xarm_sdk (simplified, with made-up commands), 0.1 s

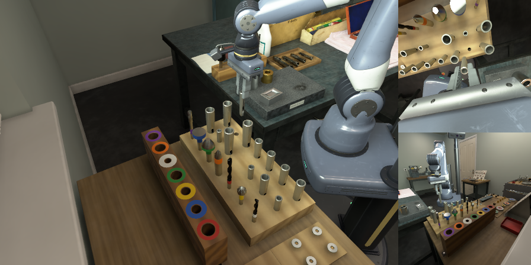R 391 8 1024, 1 0 -100, 59 -81 1, 18. Base. Camera 387 722 1506, 15 -73 -67, -99 -15 -6
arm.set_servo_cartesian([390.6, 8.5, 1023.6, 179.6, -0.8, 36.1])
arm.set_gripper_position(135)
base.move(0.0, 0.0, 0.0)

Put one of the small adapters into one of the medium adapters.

arm.set_servo_cartesian([366.6, 40.5, 1033.8, 179.9, -0.7, 36.2])
arm.set_gripper_position(63)
base.move(0.1, 0.2, 0.0)
